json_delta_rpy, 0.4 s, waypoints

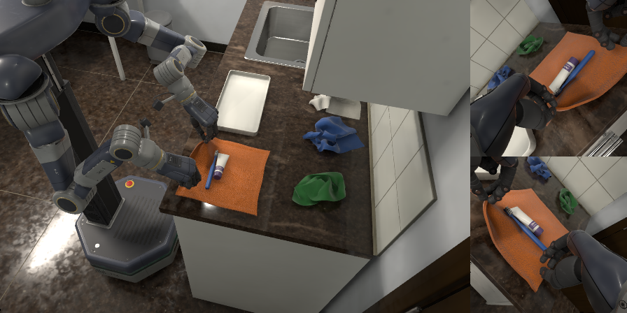R 424 -161 960, 7 2 -100, 95 30 7, 5, tips 16 37 123, 25 57 126, 5 57 125, -10 40 64, -21 39 58. L 429 18 960, 7 -2 -100, -96 28 -7, 0, tips 17 -44 122, 24 -55 125, 5 -52 124, -11 -43 56, -22 -41 51. Base. Camera 658 -655 1761, -11 61 -79, 97 23 3

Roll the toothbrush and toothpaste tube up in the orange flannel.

{"right": {"position": {"x": -4.4, "y": 1.7, "z": -2.5}, "rotation": {"roll": 0.0, "pitch": 0.1, "yaw": -0.6}, "grip": 0.18, "thumb": {"thumb_x": -1.6, "thumb_y": -6.3, "thumb_z": 1.1}, "index": {"index_x": -1.0, "index_y": 4.5, "index_z": -0.1}, "middle": {"middle_x": 1.2, "middle_y": 5.5, "middle_z": -0.1}, "ring": {"ring_x": 0.0, "ring_y": 0.0, "ring_z": 2.0}, "little": {"little_x": 0.0, "little_y": 0.0, "little_z": 2.0}}, "left": {"position": {"x": -0.1, "y": 0.0, "z": -0.2}, "thumb": {"thumb_x": 0.7, "thumb_y": -18.4, "thumb_z": -8.4}, "index": {"index_x": -3.1, "index_y": 11.2, "index_z": -4.4}, "middle": {"middle_x": 0.7, "middle_y": 7.9, "middle_z": -4.5}, "ring": {"ring_x": -0.2, "ring_y": -0.2, "ring_z": -0.4}, "little": {"little_x": 0.4, "little_y": 0.0, "little_z": 0.0}}, "base": {"forward": -0.2, "left": 0.0, "turn_left": 0.0}}
